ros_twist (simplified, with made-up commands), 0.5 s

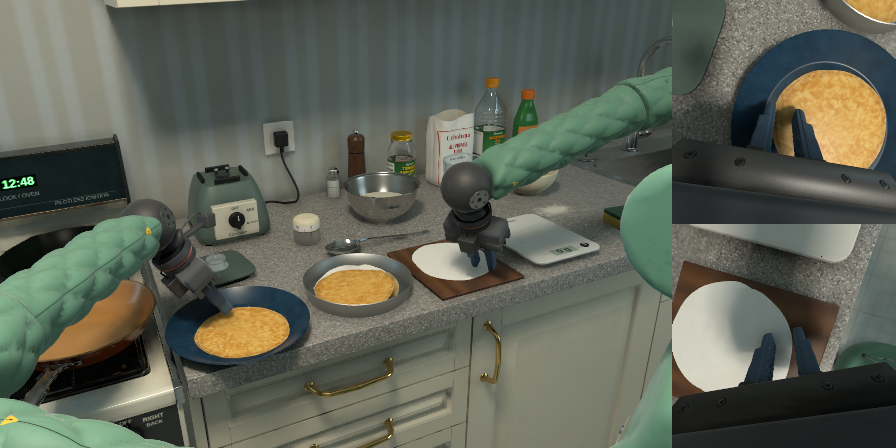R 567 -336 30, 8 -45 -89, -98 -18 0, 23. L 812 116 29, -6 -50 -87, -100 8 2, 22. Base. Camera -18 564 561, 69 -61 -39, -67 -74 -4

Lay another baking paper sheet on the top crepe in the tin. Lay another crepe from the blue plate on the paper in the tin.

right_twist: {linear: {x: 0.001, y: 0.000, z: -0.011}, angular: {x: 0.00, y: 0.00, z: 0.00}}
right_gripper: {position: 0.023}
left_twist: {linear: {x: -0.001, y: -0.004, z: -0.014}, angular: {x: 0.00, y: 0.00, z: 0.00}}
left_gripper: {position: 0.022}
cmd_vel: {linear: {x: 0.000, y: 0.000}, angular: {z: 0.000}}
